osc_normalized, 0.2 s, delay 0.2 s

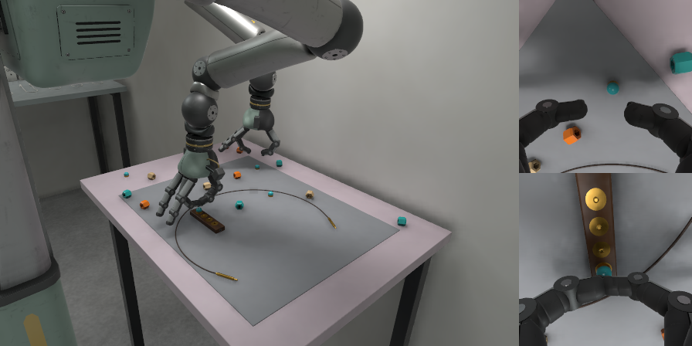R 268 2 29, -7 0 -100, -100 0 7, 0, tips 0 -8 127, 23 88 140, 0 3 128, -23 88 140. L 556 130 47, -5 5 -100, 65 -76 -7, 29, tips 0 25 129, 23 -103 129, 0 -22 130, -23 -102 129. Base. Camera -137 -668 487, 60 67 -43, 75 -66 2

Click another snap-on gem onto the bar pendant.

[0.000, 0.000, 0.000, 0.000, 0.000, 0.000, 0.54, 0.000, 0.000, 0.000, 0.000, 0.011, -0.007, 0.000, 0.000, 0.000, 0.000, 0.011, -0.007, 0.000, 0.000, 0.000, 0.000, 0.000, 0.000, 0.54, 0.000, 0.000, 0.000, 0.000, 0.000, 0.000, 0.000, 0.000, 0.000, 0.000, 0.000, 0.000, 0.000, 0.000, 0.000]
